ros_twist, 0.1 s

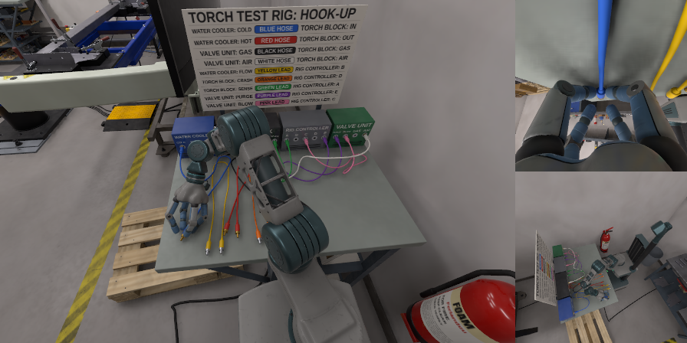R 370 361 27, -66 29 -69, -73 -45 51, 31, tips 0 -24 157, 24 0 157, 0 26 158, -26 0 157. Base. Head -6 49. Camera 17 155 688, 66 -7 -75, -10 -100 0

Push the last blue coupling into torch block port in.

twist: {linear: {x: 0.000, y: 0.000, z: 0.000}, angular: {x: 0.00, y: 0.00, z: 0.00}}
gripper: {position: 0.035}
thumb: {thumb_x: 0.000, thumb_y: 0.000, thumb_z: 0.000}
index: {index_x: 0.011, index_y: 0.000, index_z: -0.001}
middle: {middle_x: 0.000, middle_y: 0.000, middle_z: 0.000}
ring: {ring_x: 0.000, ring_y: 0.000, ring_z: 0.000}
cmd_vel: {linear: {x: 0.000, y: 0.000}, angular: {z: 0.00}}
head: {pan: 0.00, tilt: 0.00}
